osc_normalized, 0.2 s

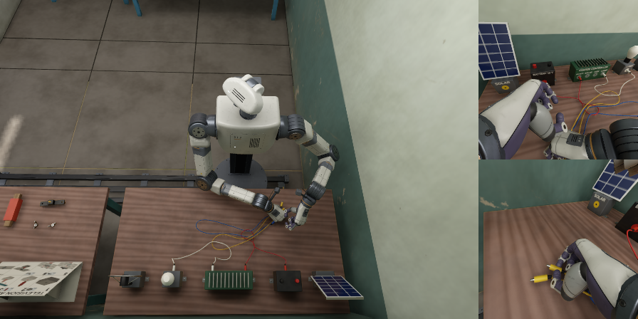R 377 222 5, -31 34 -89, 75 67 0, 0, tips 18 34 107, 19 53 110, 7 44 64, -10 41 57, -21 41 51. L 463 195 178, 2 -62 -78, -100 -4 0, 11, tips 17 -29 106, 18 -65 108, 6 -43 74, -10 -40 66, -22 -39 60. Base. Camera 735 -82 1518, -41 4 -91, 1 100 4

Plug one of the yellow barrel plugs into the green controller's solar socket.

[0.055, -0.070, 0.108, -0.027, 0.015, -0.208, 1.00, -0.008, -0.031, 0.028, -0.013, 0.026, 0.033, 0.000, 0.006, -0.005, 0.000, 0.000, 0.000, 0.000, 0.000, 0.000, 0.000, 0.000, 0.000, 0.000, 0.000, 0.000, 0.77, 0.000, 0.000, 0.000, 0.000, 0.000, 0.000, 0.000, 0.000, 0.000, 0.000, 0.000, 0.000, 0.000, 0.000, 0.000, 0.000, 0.000, 0.000]
